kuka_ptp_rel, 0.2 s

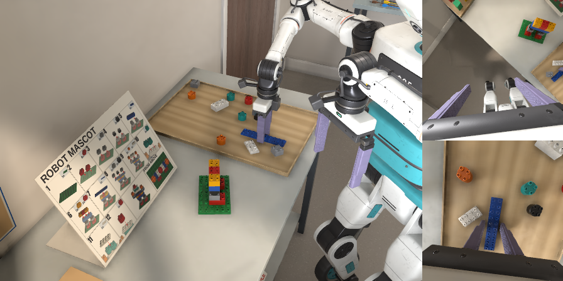R joints 70 91 -96 128 -106 70 91, 291 -387 21, 0 0 -100, -78 -63 0, 44. L joints 109 25 -85 108 111 -97 85, 368 60 277, 0 0 -100, 0 -100 0, 128. Torso joints 352. Base. Camera 977 673 1001, -32 -71 -63, -91 42 0

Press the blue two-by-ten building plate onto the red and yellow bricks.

R: PTP_REL {A1 -0.14, A2 -0.06, A3 -0.13, A4 -0.13, A5 -0.16, A6 -0.23, A7 -0.01}
